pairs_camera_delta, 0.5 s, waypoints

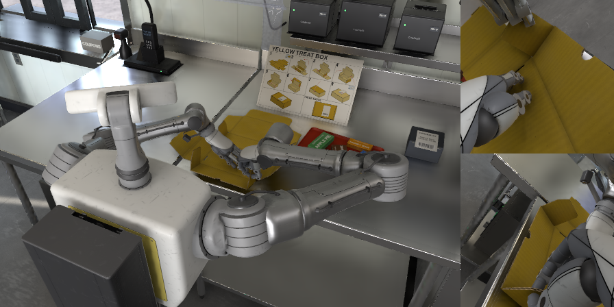R 73 79 1374, 13 72 68, -84 -28 46, 0, tips 18 42 122, 20 56 123, 7 50 71, -11 47 61. L -27 47 1527, 4 74 67, -92 -24 32, 39, tips 30 -105 101, 29 -154 105, 2 -166 110, -19 -157 105. Base. Camera 973, -1 -78 -62

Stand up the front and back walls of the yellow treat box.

R: position x=+25 y=-39 z=+30 rotation rx=+0.1 ry=+0.1 rz=+0.0 thumb thumb_x=+1 thumb_y=+10 thumb_z=-4 index index_x=+2 index_y=-9 index_z=-4 middle middle_x=+0 middle_y=-1 middle_z=-3 ring ring_x=+0 ring_y=+0 ring_z=+0 | L: position x=-3 y=+7 z=+6 rotation rx=+0.7 ry=-2.6 rz=+2.7 grip=-15 thumb thumb_x=+0 thumb_y=+0 thumb_z=+0 index index_x=+0 index_y=-1 index_z=-1 middle middle_x=+2 middle_y=+21 middle_z=+19 ring ring_x=+0 ring_y=+0 ring_z=+0 | base forward=+0 left=+0 turn_left=+0.0
